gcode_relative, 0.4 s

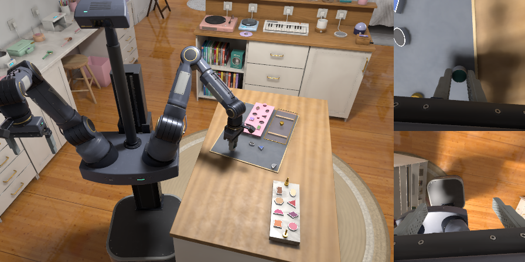R 396 -203 1284, 0 0 -100, 0 -100 0, 110. L 27 499 932, 0 0 -100, 79 -61 0, 25. Base. Camera 1144 317 1983, -76 1 -65, 2 100 -1

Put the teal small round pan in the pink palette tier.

T1 G91 G1 X0.0 Y-0.5 Z-0.1
T2 G91 G1 X-74.7 Y41.1 Z22.6 A0.0 B0.0 C0.0 S0.0
